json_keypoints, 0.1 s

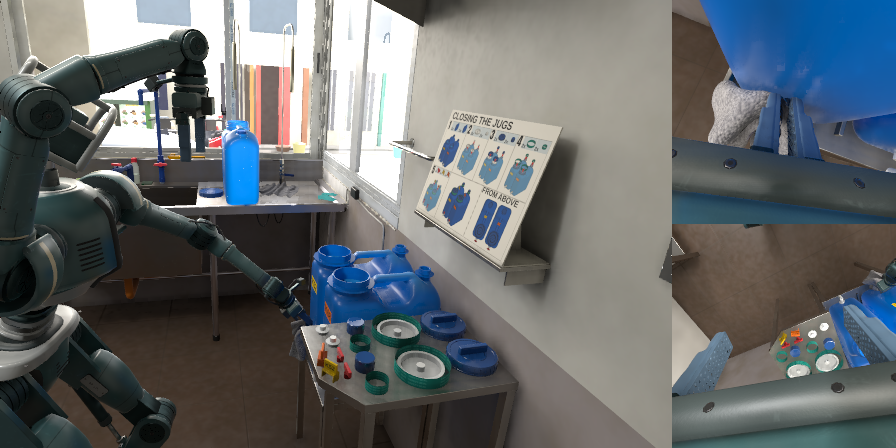R 352 -24 1316, 0 0 -100, 0 100 0, 110. L 616 449 624, 61 26 -75, 38 -93 -1, 9. Base. Camera 600 -972 1482, 7 95 -32, 100 -5 6
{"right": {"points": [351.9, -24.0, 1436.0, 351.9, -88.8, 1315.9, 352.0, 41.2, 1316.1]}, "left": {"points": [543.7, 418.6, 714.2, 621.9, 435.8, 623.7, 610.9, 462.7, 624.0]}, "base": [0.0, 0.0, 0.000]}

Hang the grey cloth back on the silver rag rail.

{"right": {"points": [351.8, -23.9, 1436.0, 351.8, -88.7, 1316.0, 351.8, 41.3, 1316.1]}, "left": {"points": [547.0, 413.4, 750.1, 624.6, 432.6, 659.7, 615.1, 455.8, 659.9]}, "base": [0.2, 0.0, 0.000]}
